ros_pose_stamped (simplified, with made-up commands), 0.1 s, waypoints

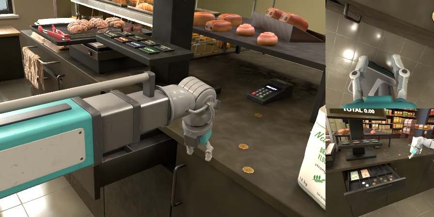R 188 -645 1050, 17 -29 -94, -86 -51 0, 39. Camera -363 -195 1499, 78 -47 -42, -49 -87 6
pose: {position: {x: 0.1882, y: -0.6453, z: 1.0503}, orientation: {x: 0.854, y: -0.490, z: 0.151, w: 0.085}}
gripper: {position: 0.0388}

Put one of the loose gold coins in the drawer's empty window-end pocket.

pose: {position: {x: 0.1883, y: -0.6452, z: 1.0200}, orientation: {x: 0.853, y: -0.489, z: 0.157, w: 0.088}}
